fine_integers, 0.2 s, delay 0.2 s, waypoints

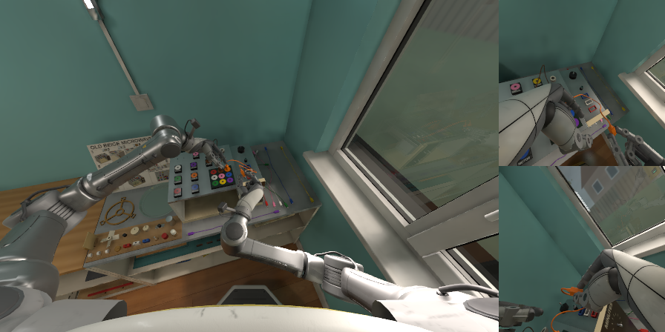R 527 21 1125, 91 34 -23, 38 -91 17, 1, tips 17 38 134, 17 62 136, 7 48 68, -11 46 61. L 568 105 1155, -37 -64 -67, -90 5 44, 21, tips 14 -24 134, 17 -77 136, 7 -46 80, -11 -43 71. Base. Head 0 49. Camera 133 2 1636, 66 0 -75, 0 -100 0
52736,2112,112498,-22969,-6190,-18772,64,1653,3844,13437,1710,6211,13560,717,4846,6845,-1085,4610,6089,56805,10492,115480,17316,-15389,2143,2145,1421,-2423,13438,1657,-7735,13555,658,-4641,8001,-1066,-4313,7141,0,0,0,8,8499

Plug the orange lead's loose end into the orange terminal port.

52754,2096,112481,-22977,-6189,-18760,0,1744,4607,13274,1826,5428,13321,689,4792,6844,-1087,4607,6097,54765,9169,115844,18099,-12098,1264,2143,1470,-2426,13443,1640,-7682,13551,652,-4659,8031,-1068,-4312,7150,-14,-10,-5,-14,8499
